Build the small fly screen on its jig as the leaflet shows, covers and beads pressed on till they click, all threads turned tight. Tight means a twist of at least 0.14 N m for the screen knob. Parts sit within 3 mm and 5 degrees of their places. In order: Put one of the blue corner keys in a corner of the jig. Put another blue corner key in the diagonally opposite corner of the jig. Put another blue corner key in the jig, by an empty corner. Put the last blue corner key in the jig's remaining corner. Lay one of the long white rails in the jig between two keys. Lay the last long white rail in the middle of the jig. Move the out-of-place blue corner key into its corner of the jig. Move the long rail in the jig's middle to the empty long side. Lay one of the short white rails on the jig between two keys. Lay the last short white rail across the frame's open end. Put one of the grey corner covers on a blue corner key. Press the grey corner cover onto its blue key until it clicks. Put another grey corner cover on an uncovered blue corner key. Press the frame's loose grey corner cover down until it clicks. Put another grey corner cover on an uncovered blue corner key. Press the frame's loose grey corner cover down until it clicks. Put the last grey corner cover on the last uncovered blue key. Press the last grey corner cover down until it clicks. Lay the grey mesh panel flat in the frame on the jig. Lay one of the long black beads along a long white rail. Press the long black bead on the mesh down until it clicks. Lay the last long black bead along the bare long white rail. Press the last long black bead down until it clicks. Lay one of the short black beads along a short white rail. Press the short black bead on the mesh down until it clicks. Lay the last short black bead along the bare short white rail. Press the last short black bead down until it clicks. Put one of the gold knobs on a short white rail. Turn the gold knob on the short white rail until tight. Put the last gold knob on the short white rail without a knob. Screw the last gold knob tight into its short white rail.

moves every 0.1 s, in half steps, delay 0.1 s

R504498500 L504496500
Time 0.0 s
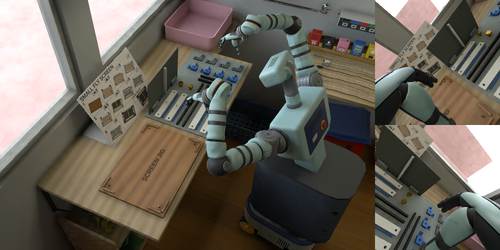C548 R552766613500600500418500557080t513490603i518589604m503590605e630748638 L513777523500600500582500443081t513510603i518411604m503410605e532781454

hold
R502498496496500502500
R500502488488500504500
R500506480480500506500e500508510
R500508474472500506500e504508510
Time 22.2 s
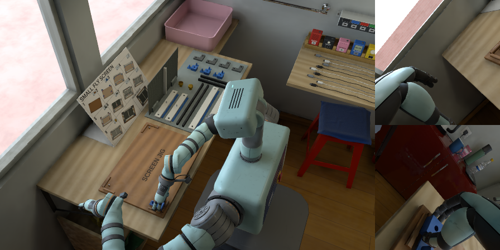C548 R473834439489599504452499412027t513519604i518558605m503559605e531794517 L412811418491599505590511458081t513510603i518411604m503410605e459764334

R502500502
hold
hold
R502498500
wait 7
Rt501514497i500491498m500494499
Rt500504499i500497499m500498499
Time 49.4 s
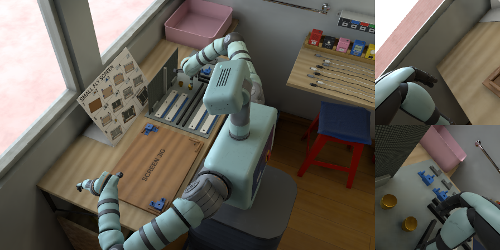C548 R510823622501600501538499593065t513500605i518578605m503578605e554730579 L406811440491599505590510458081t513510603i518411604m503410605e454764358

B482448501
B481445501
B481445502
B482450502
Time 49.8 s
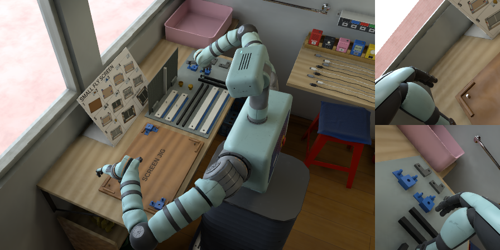C548 R528824641500600500537500593065t513500605i518578605m503578605e570730596 L425810459490599505590511459081t513510603i518411604m503410605e471764375

B485457501
B489468501
B493481501
B498493500
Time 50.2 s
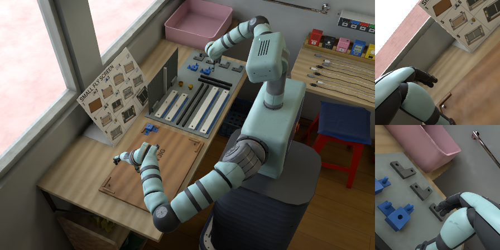C548 R541824656500600500537500593065t513500605i518578605m503578605e583730610 L439810473490599504591511459081t513510603i518411604m503410605e485764388

hold
hold
hold
hold
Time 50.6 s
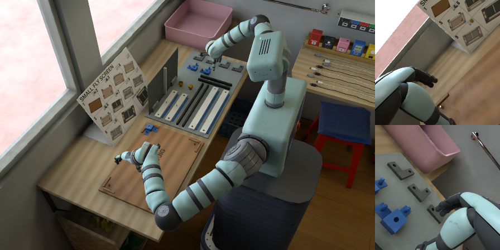C548 R541823656501600500537500593065t513500605i518578605m503578605e584730611 L439811473491599505591510459081t513510603i518411604m503410605e487764390

hold
hold
hold
R498496496
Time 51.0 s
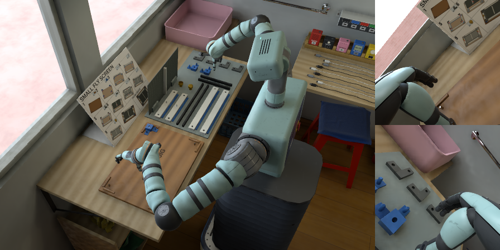C548 R542824657500600500537500593065t513500605i518578605m503578605e584730612 L440810474490599504591511459081t513510603i518411604m503410605e486764390

hold
R496496500
R482496504
R466498508
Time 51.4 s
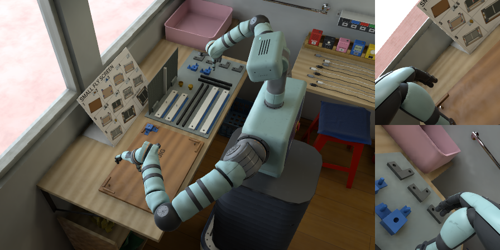C548 R541824656500600500537500593065t513500605i518578605m503578605e583730611 L439811473491599505591510459081t513510603i518411604m503410605e486764390

R456504512
R458510510
R474516504
R490518500
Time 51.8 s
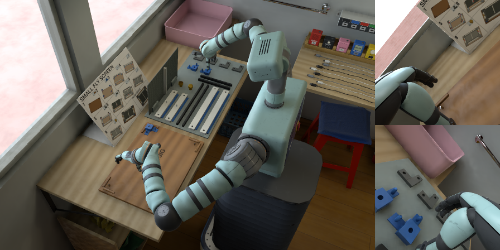C548 R532825659500600500537500593065t513500605i518578605m503578605e576734610 L439811473491599505591510459081t513510603i518411604m503410605e486764390

hold
R502500500
hold
hold
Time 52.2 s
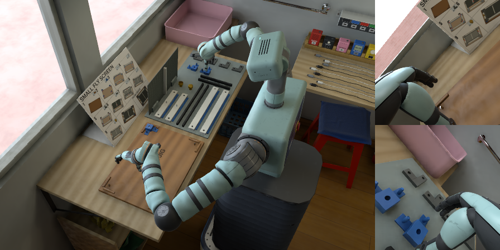C548 R531828659500600500537500593065t513500605i518578605m503578605e573737610 L439810473491599505591511459081t513510603i518411604m503410605e486764390

hold
R502516498
R504536498500502500500
R504538500
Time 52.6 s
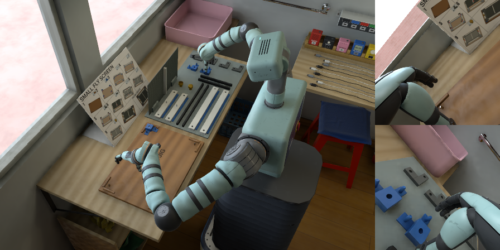C548 R531831659500600500537500593065t513500605i518578605m503578605e573738610 L439811473491599505591511459081t513510603i518411604m503410605e486764390

R502528500
R502512498
R502502498
hold
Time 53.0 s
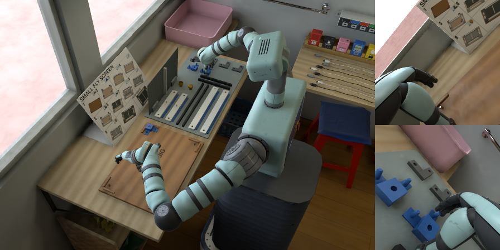C548 R531837660500600500538500593065t513500605i518578605m503578605e571743609 L439811474491599505591510459081t513510603i518411604m503410605e486764390

R502496498
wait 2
Rt500504500i500495500m500495500
hold
Rt500504500m500495500
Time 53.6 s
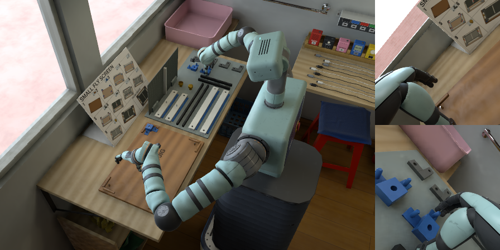C548 R531837660500600500538500593061t513502605i518575605m503576605e571743609 L439811473491599505591510459081t513510603i518411604m503410605e486764390

Rt500504500i500495500m500495500
Rt500504500m500495500
Rt500504500i500495500m500495500
Rt500504500i500495500m500495500
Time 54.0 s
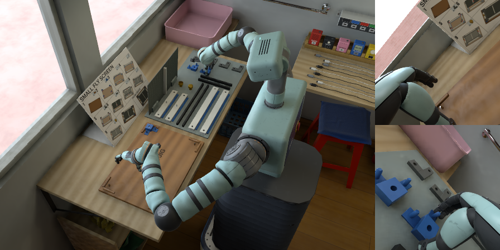C548 R531837660500600500538500593051t513507605i518570605m503570605e571743609 L439811473491599505591511459081t513510603i518411604m503410605e486764390

Rt500499500i501500500m500495500
Ri500501500m500495500
Rm500495500
Rm500495500
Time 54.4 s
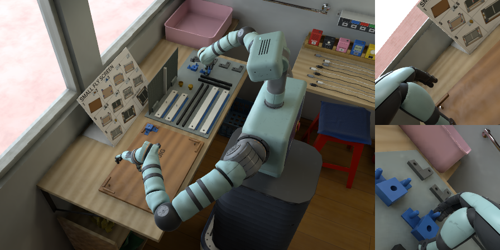C548 R531837660500600500538500593048t513506605i518570605m503564605e571743609 L439811473491599505591511459081t513510603i518411604m503410605e486764390

Rm500495500
Rm500495500
Rm500495500
Rm500495500
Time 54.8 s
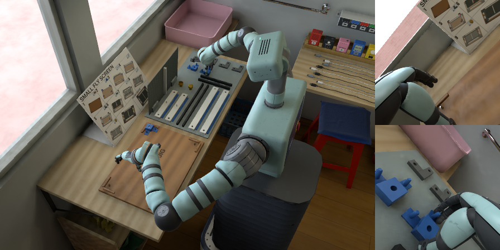C548 R531837660500600500538500593045t513506605i518570605m503558605e571743609 L439811473491599505591511459081t513510603i518411604m503410605e486764390

Rm500495500
Rm500495500
Rm500495500
Rm500495500
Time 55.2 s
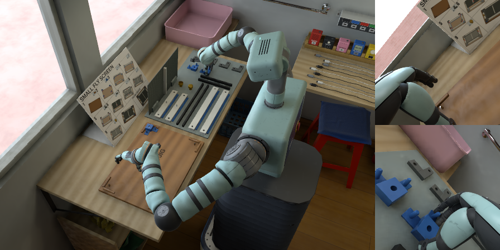C548 R531837660500600500538500593042t513506605i518570605m503552605e571743609 L439811473491599505591511459081t513510603i518411604m503410605e486764390

Rm500495500
Rm500494500
Rt500502500i500499500m500499500
Rt500509500i500495500m500499499
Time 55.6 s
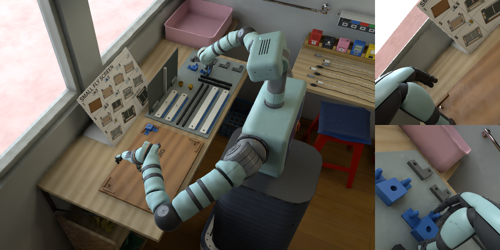C548 R531837660500600500538500593041t513505605i518570605m503546606e571743609 L439811473491599505591511459081t513510603i518411604m503410605e486764390

Rt500516499i500491499m500497497
Rt500518498i500490499m500495497
Rm501494497
R502482496t500513498m501492497
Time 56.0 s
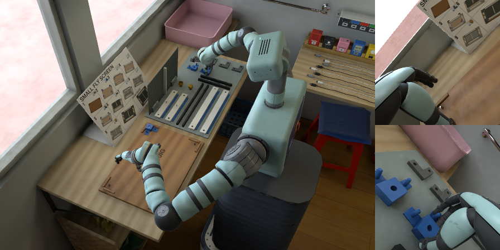C548 R531837660500600500538500593036t513509605i518567605m503548605e571743609 L439811473491599505591511459081t513510603i518411604m503410605e486764390

R502458494502498500500t499512499i499492499
R498442476502490500500
R492438444500476500500i499493499m500493498e526438506
R488450418498468500500t500516498i500492499
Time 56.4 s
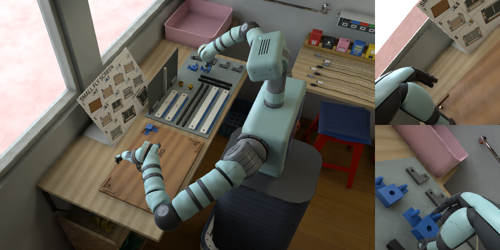C548 R530828656500600501532499595036t513508605i518566605m504547605e574737610 L439811474491599505591510459081t513510603i518411604m503410605e486764390

R486472402498466500500t500518498m500493497
R484488394500466500500t500519498i499490499m501492496
R484496394500464500500
R484498392498464500500i499492499
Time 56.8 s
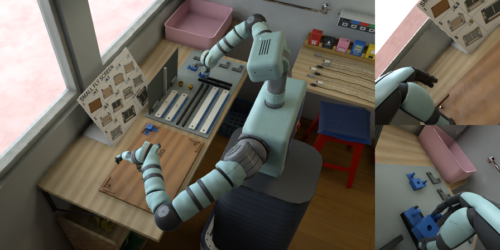C548 R527823635500600501507499600034t514509605i518565605m503547606e579728610 L439811473491599505591511459081t513510603i518411604m503410605e486764390

R482498392498464498500e490506498
R482498392500464498500e484514498
R484498392500466500500e476510496
R484498392498466500500t497518498m500491496e466510492
